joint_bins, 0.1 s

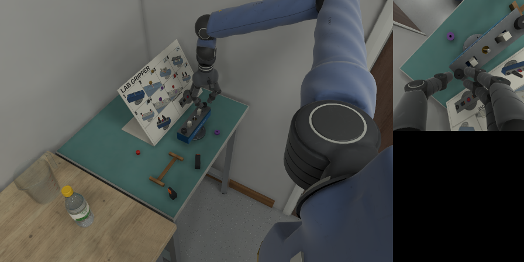R joints 84 115 -109 98 -66 -1 60, 223 -918 128, 0 0 -100, 98 21 0, 22, tips 0 -23 177, 15 21 178, -15 22 178. Torso joints 915. Base. Camera 313 60 1071, -4 -65 -76, -100 5 0

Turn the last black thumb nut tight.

121 127 132 128 131 131 91 38 128 128 128 128 128 128 128 128 128 126 128 128 128
